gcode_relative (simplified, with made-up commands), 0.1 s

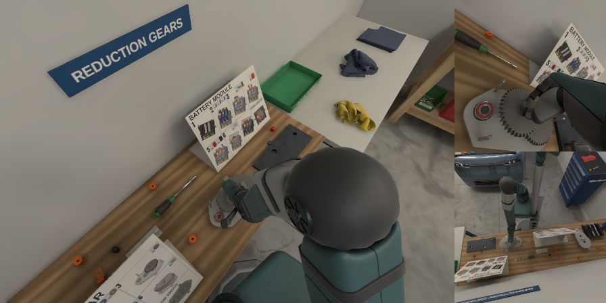R 148 431 95, 1 1 -100, 22 97 2, 5, tips 15 33 124, 16 61 125, 7 45 63. Base. Head 53 58. Camera -18 229 842, 32 42 -85, 80 -60 0

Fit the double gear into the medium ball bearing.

G91 G1 X-0.5 Y0.2 Z-1.9 A0.0 B0.0 C0.0 S0.0
